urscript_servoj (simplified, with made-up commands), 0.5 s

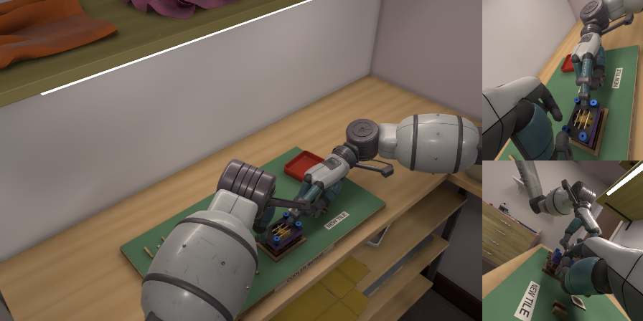R joints 53 46 -51 90 130 -56 -87, 620 -92 25, -1 61 -79, 1 79 61, 0, tips 45 96 117, 40 136 150, 8 50 80. L joints 66 42 -62 116 48 -64 22, 625 35 80, 0 -1 -100, -72 69 -1, 10, tips 24 -37 133, 26 -80 135, 9 -55 93. Torso joints 503. Base. Camera 135 471 799, 61 -48 -63, -64 -77 -3
right: servoj([0.9247, 0.7943, -0.8930, 1.5681, 2.2641, -0.9800, -1.5239])
right: rq_move(255)
right: set_thumb([0.045, 0.096, 0.117])
right: set_index([0.040, 0.136, 0.150])
right: set_middle([0.008, 0.050, 0.080])
left: servoj([1.1573, 0.7386, -1.0777, 2.0293, 0.8313, -1.1241, 0.3762])
left: rq_move(233)
left: set_thumb([0.024, -0.037, 0.133])
left: set_index([0.026, -0.080, 0.135])
left: set_middle([0.009, -0.055, 0.093])
set_torso([0.503])
set_base([0.000, 0.000, 0.0000])

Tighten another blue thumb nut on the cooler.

right: servoj([0.9394, 0.7990, -0.9171, 1.5715, 2.2211, -0.9655, -1.5047])
right: set_thumb([0.045, 0.096, 0.118])
right: set_index([0.037, 0.109, 0.156])
right: set_middle([0.007, 0.050, 0.080])
left: servoj([1.1417, 0.7298, -1.0874, 2.0142, 0.7977, -1.1154, 0.3801])
left: set_thumb([0.025, -0.036, 0.133])
left: set_index([0.025, -0.080, 0.135])
set_base([0.000, 0.000, -0.0001])
